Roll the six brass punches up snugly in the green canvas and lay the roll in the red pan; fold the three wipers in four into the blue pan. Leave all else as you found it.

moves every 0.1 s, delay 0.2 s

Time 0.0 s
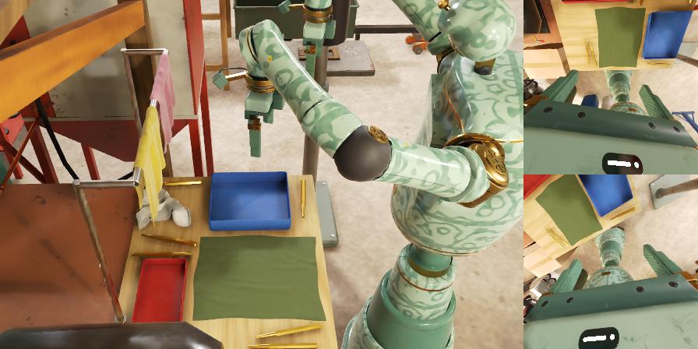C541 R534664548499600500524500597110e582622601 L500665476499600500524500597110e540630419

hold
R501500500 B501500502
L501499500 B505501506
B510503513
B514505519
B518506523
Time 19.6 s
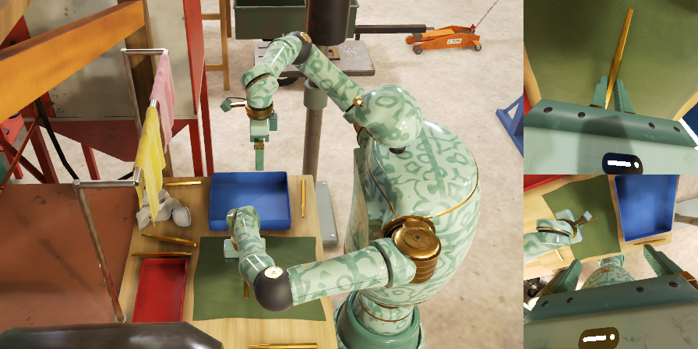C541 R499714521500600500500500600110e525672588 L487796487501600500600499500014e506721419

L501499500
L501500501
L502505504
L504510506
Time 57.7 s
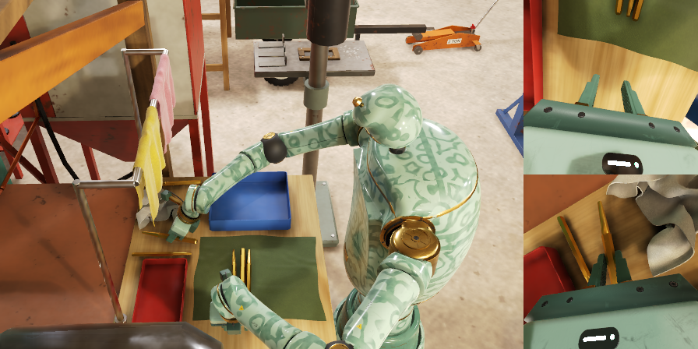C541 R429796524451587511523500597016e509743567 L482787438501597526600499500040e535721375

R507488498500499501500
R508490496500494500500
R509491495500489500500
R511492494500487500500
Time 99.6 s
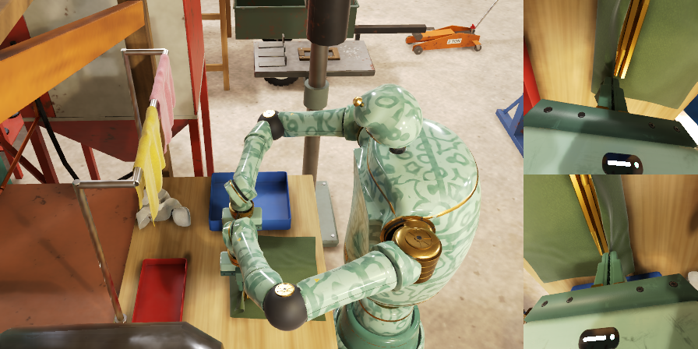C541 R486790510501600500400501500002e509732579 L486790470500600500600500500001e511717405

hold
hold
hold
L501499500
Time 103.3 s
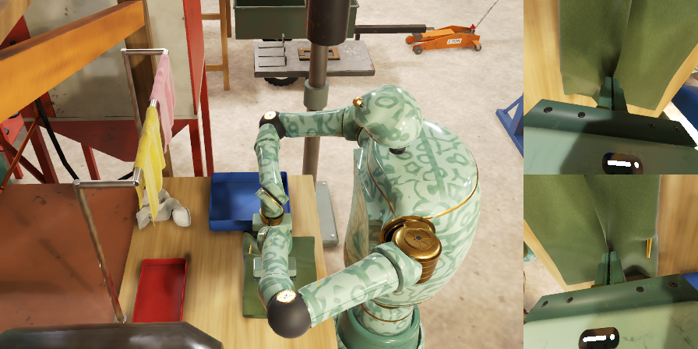C541 R507797509500600500400500500002e510736582 L508797470500600500600500500001e513719402

R503503500 L503503500
hold
hold
L501499500
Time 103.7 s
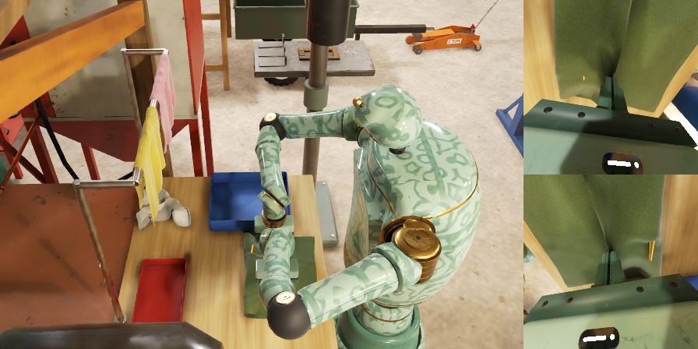C541 R508798509500600500400500500002e510737582 L509799470500600501600500500001e513720402

hold
R502502500 L502502500
R503504500 L502505500
R503505500 L502505500
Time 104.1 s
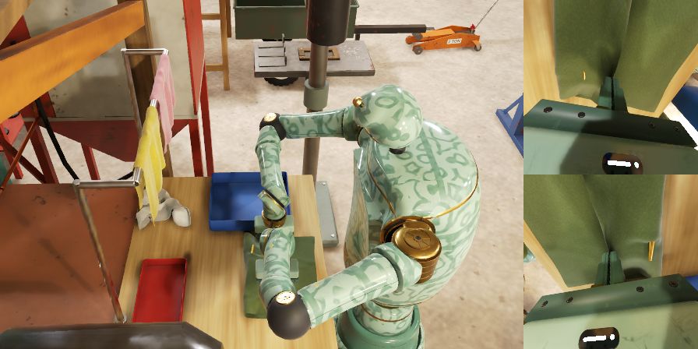C541 R509799509500600500400500500002e511737582 L509799470500600501600500500001e513720402

R502505500 L502504500
R501505500 L502504500
R501504500 L501504500
R501504500 L500504500
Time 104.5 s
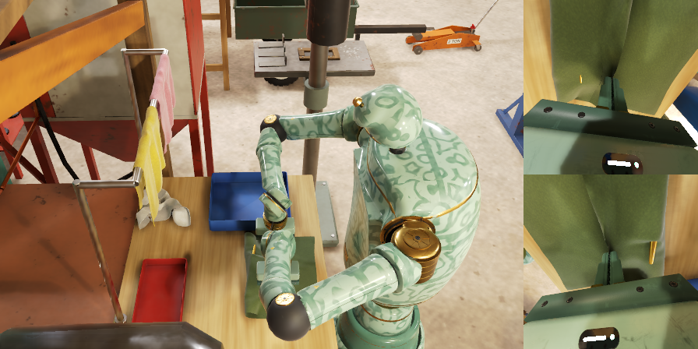C541 R509801509500600500400500500002e511739582 L510802470500600501600500500001e513722402

R500503500 L500504500
L500502500
R500500500
hold
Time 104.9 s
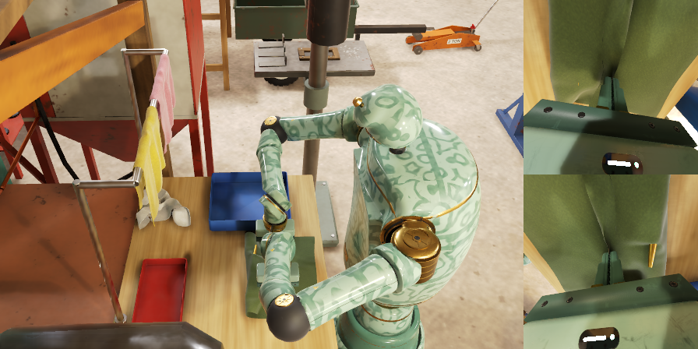C541 R509802509500600500400500500002e511740581 L510803470500600501600500500001e513723402

hold
R501500500500500500510 L501500500500500500510
R502500500500500500512 L502500500500500500512
R503499500 L502500499
R502498500 L502499500
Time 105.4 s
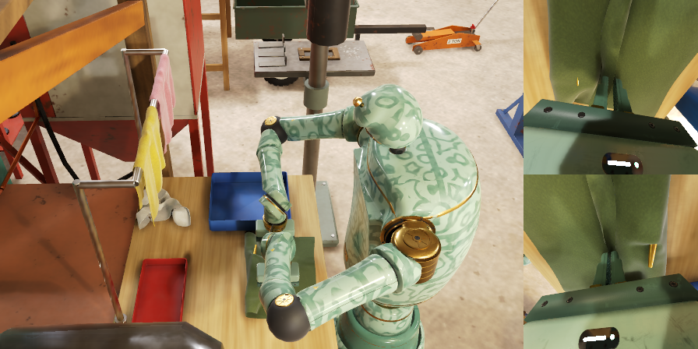C541 R509802509500600500400500500014e511740581 L510803471500600501600500500013e513723402

R501495500 L502495500
R501490501 L502490500
R501484500 L501486500
R502481500500500500503 L501482499500500500503
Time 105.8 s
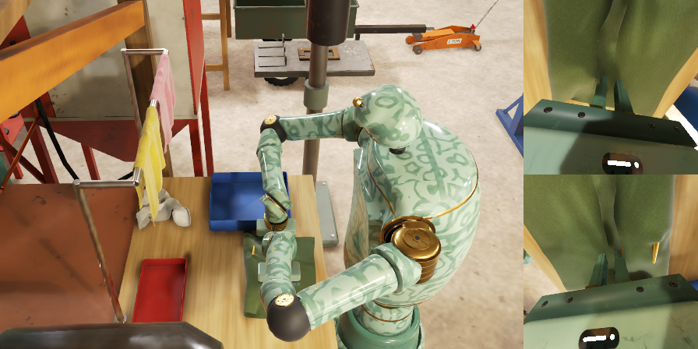C541 R510800509500600500400500500014e511738582 L511801470500600501600500500013e513721402

R501483500 L501482499
R501486500500500500513 L501485499500500500507
R500492499 L500489498502500498500
R498495498500500500514 L498491497504500497505
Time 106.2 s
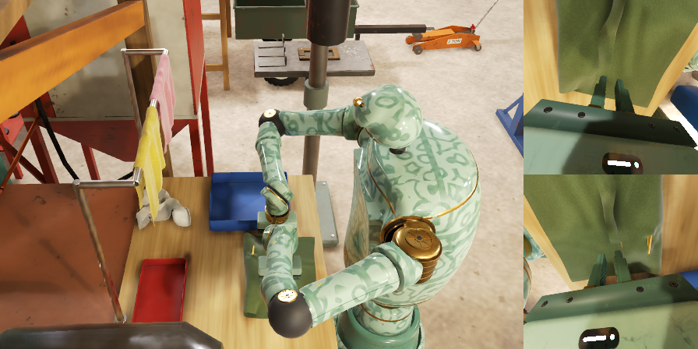C541 R510792509500600500400500500030e509733582 L511793470500600501600500500022e513716401

R497497495 L497492495504500496500
R496497493500500500513 L495493492504500496506
R495498491 L493494490505499496500
R493498490500500500514 L491494488505499496506
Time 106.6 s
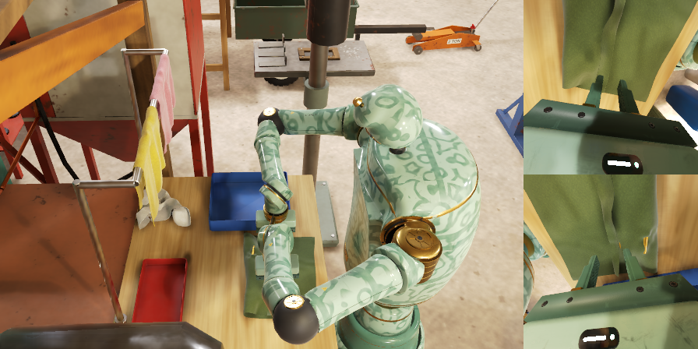C541 R509791508500600500400500500057e509732580 L509790468506600507600494500033e517715395

R492498488e498503488 L490494485504500497500
R491498486500500500514 L488495483504500497505
R490499485 L486496481505499496500
R488499484500500500513 L485497480505499496506
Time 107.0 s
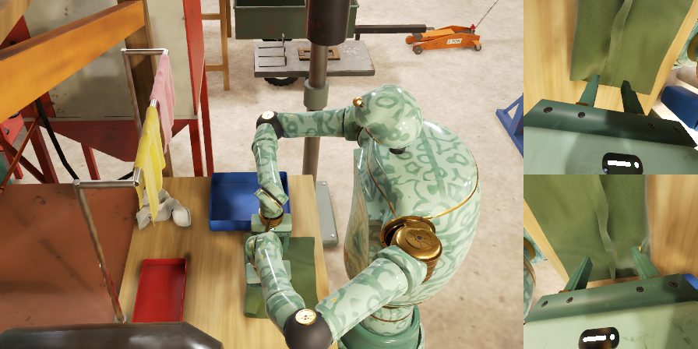C541 R505791502501600500400501500085e507732575 L504788461511598514599489500044e522716387

R487499483 L485498479504500497500
R488499484 L485498480504500497500
R493500490 L490498487
hold
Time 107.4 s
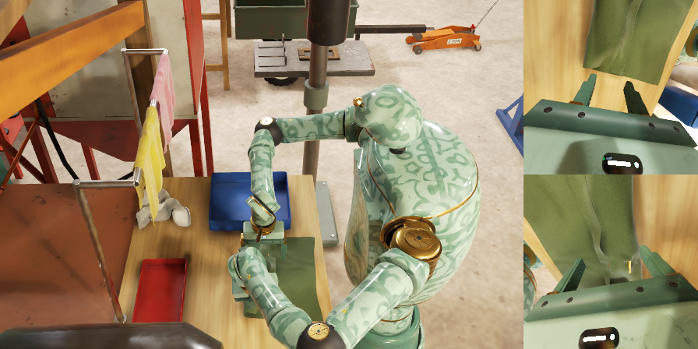C541 R500790495501600500400501500098e506732567 L497787452517596521599483499050e528718382

L500500500
hold
R500500500500500501497
R498505498
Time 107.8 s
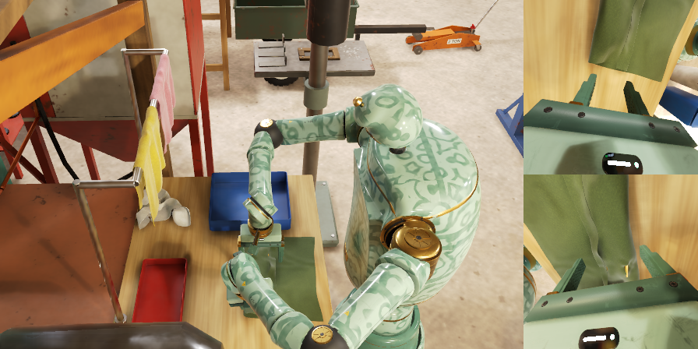C541 R499790494501600500400501500098e506732566 L496787451517596521598483499050e528718381

R497510498500500500497
R496512498
R497511498500500500496
R498510499
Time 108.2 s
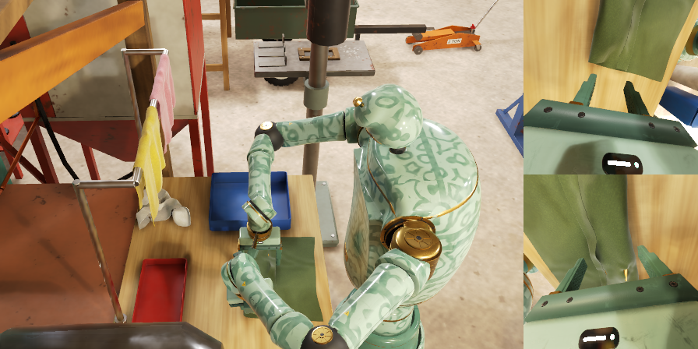C541 R497795493501600500400501500087e507735565 L496787451517596521598483499050e528718381

R499509499 L501499500
R499508499
R500507500
R501506500
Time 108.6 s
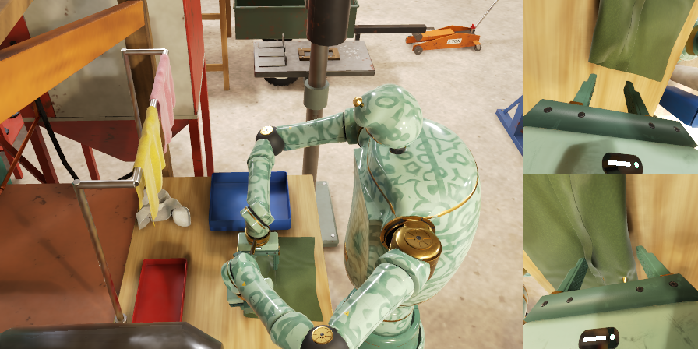C541 R497799493501600500400501500088e507738564 L496786451517596521598483499050e528718381

R501506500
R500505500
R500504500
hold
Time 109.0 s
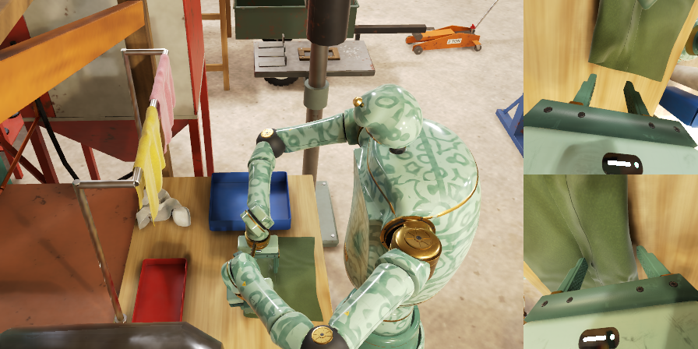C541 R497801493501600500400501500088e508739564 L496786451517596521598483499050e528718381

R501501501
hold
hold
R499500500500500500496
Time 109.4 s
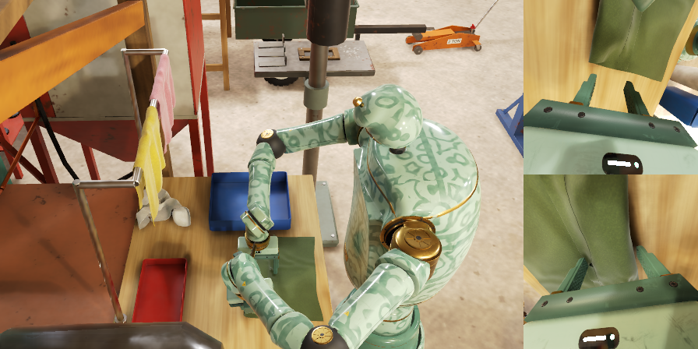C541 R497802493501600500400501500088e508740564 L496786451517596521598483499050e528718381

R498500500500500500491
R498500500
R498499500500500500494
R498499500500500500495
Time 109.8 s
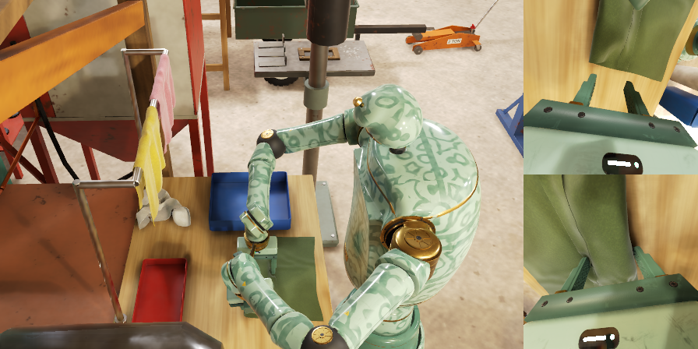C541 R496802493501600500400501500073e508740564 L496786451517596521598483499050e528718381

R498500500500500501495
R498500500
R497500500500500500490
hold
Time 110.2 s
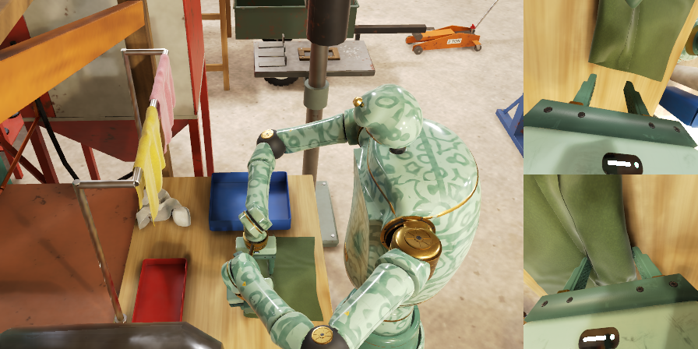C541 R495802493500600500400500500073e508740564 L497786451517596521598483499050e528718381

R497499500500500500495
R497499500
R497500500500500501494
R497500500
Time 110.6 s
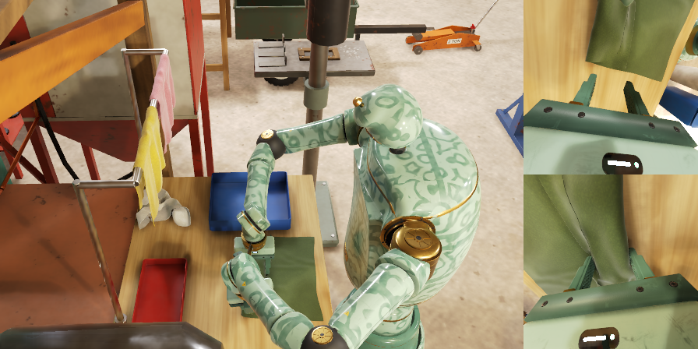C541 R494802493501600500400501500060e508740564 L497786451517596521598483499050e528718381

R498499500500500500494
R497499500
R497500500
hold
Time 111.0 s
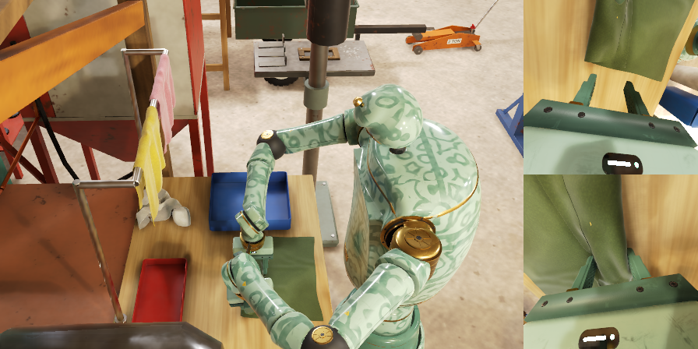C541 R493802493501600500400501500053e508740563 L497786451517596521598483499050e528718381

hold
R498499501500501501492
R497499501500501501490
R498500500
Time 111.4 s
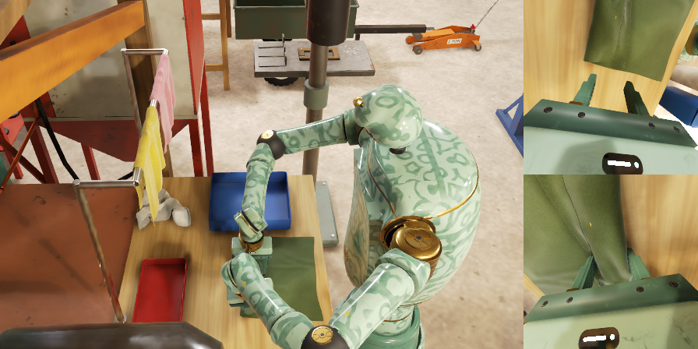C541 R492802493501600500400501500047e508740563 L497786451517596521598483499050e528718381

R498500500500500501495
hold
R498500500
R498500500500500501492
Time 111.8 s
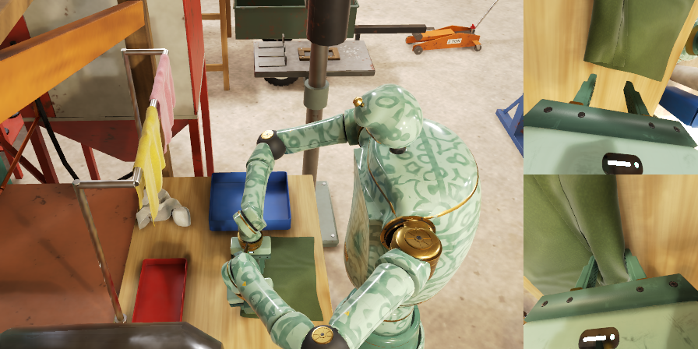C541 R492802493501600500400501501045e508740563 L497786451517596521598483499050e528718381

hold
R499500500500500500504
R499500500500500500490
hold
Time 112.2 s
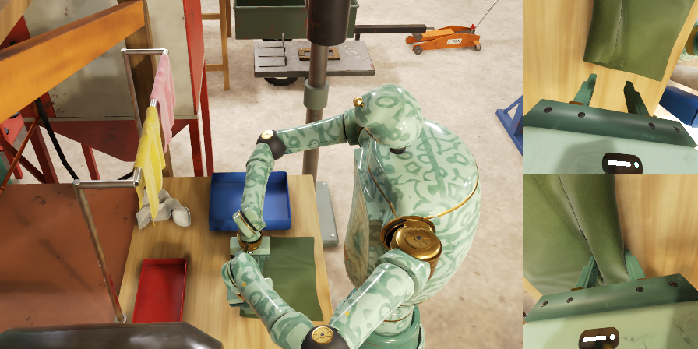C541 R491802493501600500400501500044e508740563 L497786451517596521598483499050e528718381

hold
hold
hold
hold
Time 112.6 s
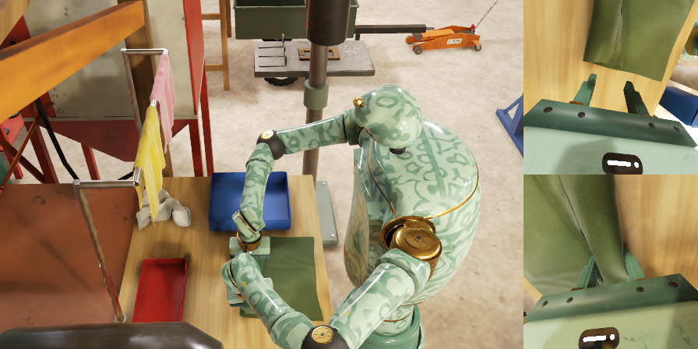C541 R491802493501600500400501500044e508740563 L497786451517596521598483499050e528718381

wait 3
R497498500499500506500 L498499502500500498500
R494496500499500511500 L495498504501500497503
R493495500500500512500 L494498504501499497500
R493495500500500513500 L495498504500499497500
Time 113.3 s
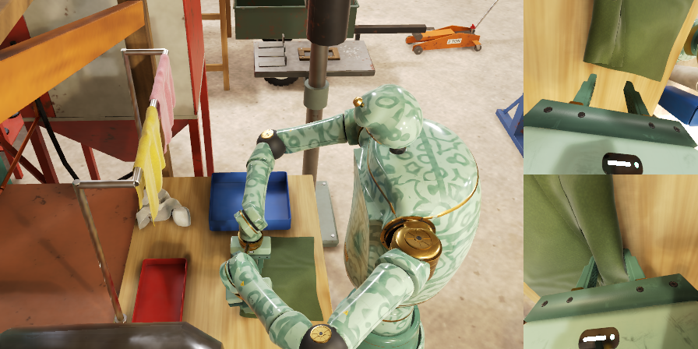C541 R490801493493600499400493500043e508739564 L495786452520596522598480499053e527718383

R493495500500500513500 L496498504500500497500
R493495500500500513490e501501502 L495498504501500497500
R493494500499500513500 L495498504501500497500
R494494499499500512500 L495498504500500497503
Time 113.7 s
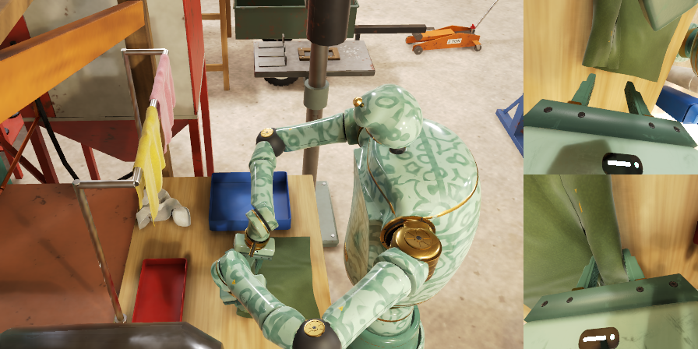C541 R487800493474597500403474500042e508739565 L493785453524594522597475500053e524718386

R494493499500500512500 L495498504500500497500
R494493500500500513500 L496498504501500497500
R494493500500500513500 L496498504501500496500
R494493499499500513500 L495498504500499497500
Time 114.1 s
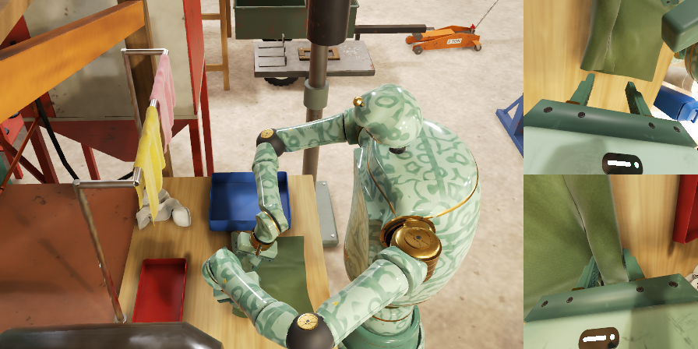C541 R484799493457590500410457500042e508739565 L491785455529593523595470500056e521718389

R495493500499500513500 L495498504500499497500
R495494500500500513500 L496498504501500497503
R495494500500500512500 L496498504501500497500
R495494499500500512500 L495498503501500497500
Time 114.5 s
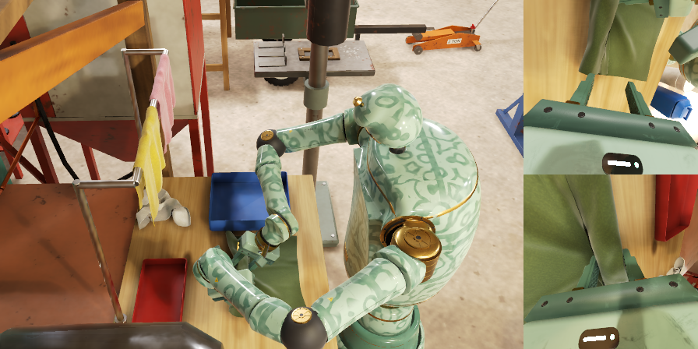C541 R481798493440580500420440500041e508740564 L488784457534591524594465500057e519718392

R495496500500500513500 L495498504501500497500
R496498500500500513497 L495498504500500497500
R495498501500500512500 L496498504500500497500
L498498503
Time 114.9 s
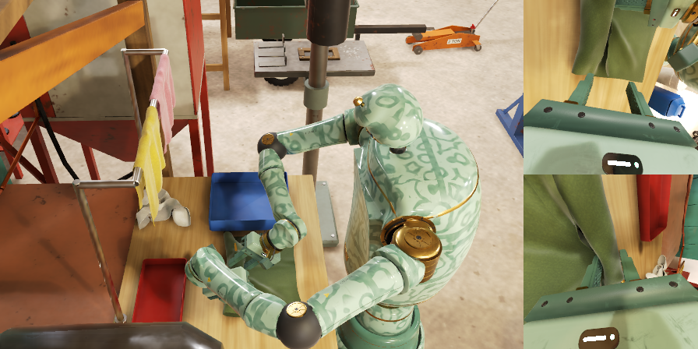C541 R479796493426567500433426500030e509742562 L486783459538589525592461500059e516718396

R500500500500500502500
hold
hold
hold
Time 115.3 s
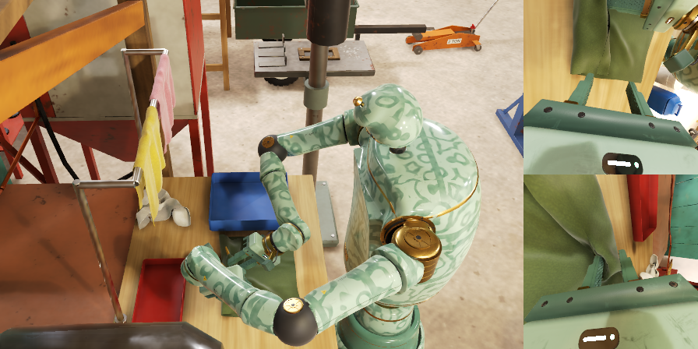C541 R478796493422563500437422500029e509743562 L485783459540588525591459499059e515718397

hold
hold
hold
hold
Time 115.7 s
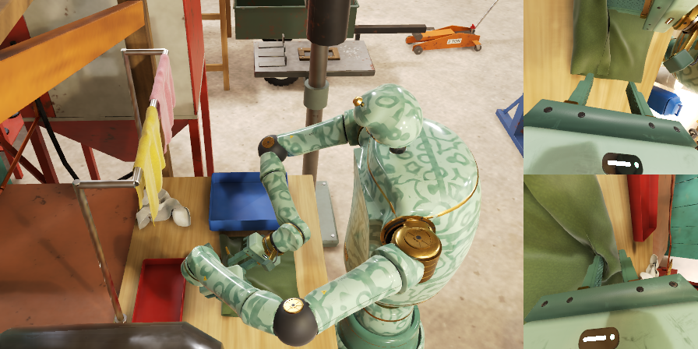C541 R478796493422563500437422500029e509743562 L485783459540588525591459500059e515718397

hold
hold
hold
hold
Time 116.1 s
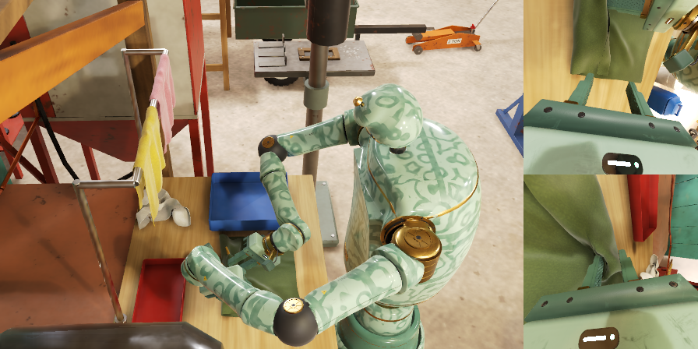C541 R478796493422563500437422500029e509743562 L485783459540588525591459500059e515718397

hold
hold
R500499500
hold
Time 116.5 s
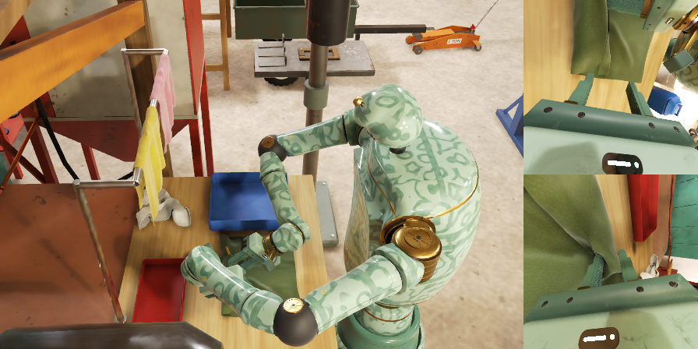C541 R478796493422563500437422500029e509743562 L485783459540588525591459500059e515718397

hold
hold
hold
hold
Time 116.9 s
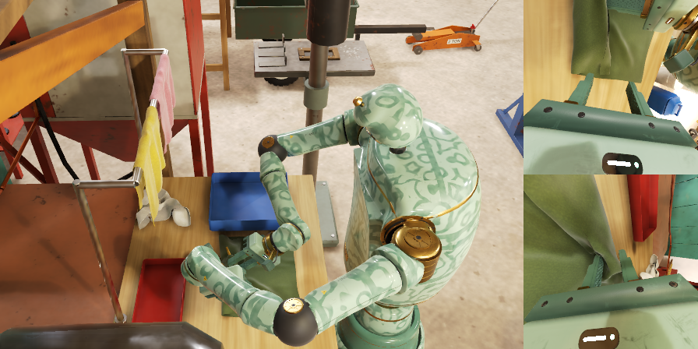C541 R478796493422563500437422500029e509743562 L485783459540588525591459500059e515718397

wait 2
R506495500
R511491500500500500503 L500499500
R512490500 L501498500
R511491500 L501498499
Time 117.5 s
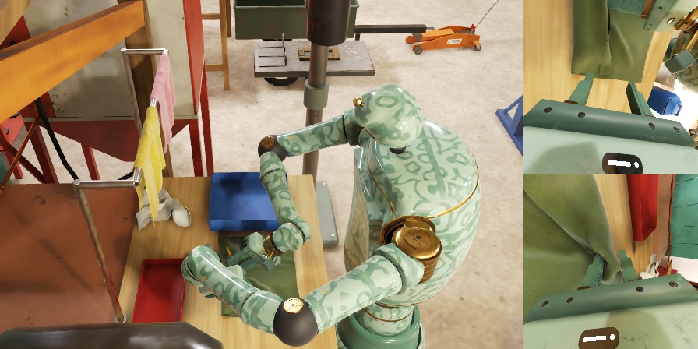C541 R481794493422563500437422500032e509743562 L485783459540588525591459500059e515718397

R508491500 L500498499
R506491500500500499506 L500498499500500500503
R504493501500500494500 L500498499501500503500
R503494501499500489504 L500499499501500506500
